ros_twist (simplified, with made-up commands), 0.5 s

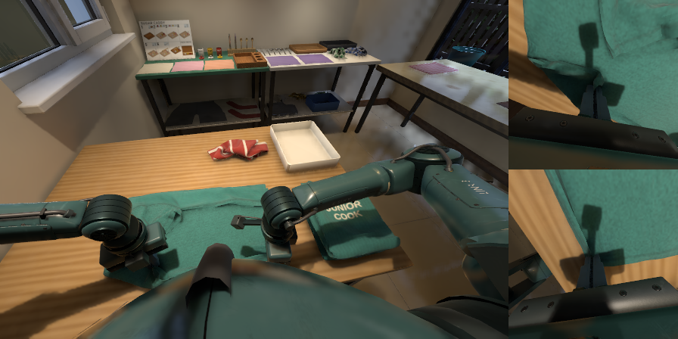R 271 -91 816, -3 0 -100, 99 -11 -4, 2. L 298 210 824, -3 4 -100, 31 -95 -5, 3. Base. Head -10 46. Camera 109 -14 1310, 68 -12 -72, -17 -99 0

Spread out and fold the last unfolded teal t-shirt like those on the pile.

right_twist: {linear: {x: 0.012, y: 0.000, z: 0.034}, angular: {x: 0.00, y: -0.03, z: 0.03}}
right_gripper: {position: 0.000}
left_twist: {linear: {x: -0.034, y: 0.033, z: 0.089}, angular: {x: -0.03, y: 0.35, z: 0.16}}
left_gripper: {position: 0.001}
cmd_vel: {linear: {x: 0.000, y: 0.000}, angular: {z: 0.000}}
head: {pan: 0.00, tilt: 0.00}
